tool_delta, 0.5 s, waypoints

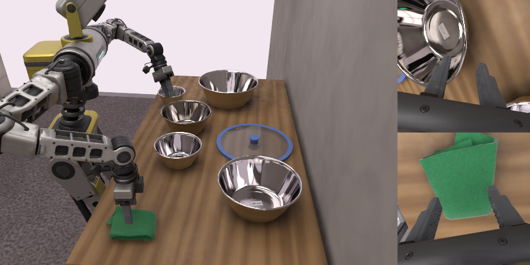R -199 692 708, 0 100 0, -1 0 100, 64. L -136 646 1392, 30 87 -40, -53 50 68, 35. Base. Camera 767, 0 52 85, 100 0 0

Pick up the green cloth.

R500498539500500500500 L500500500 B500500500
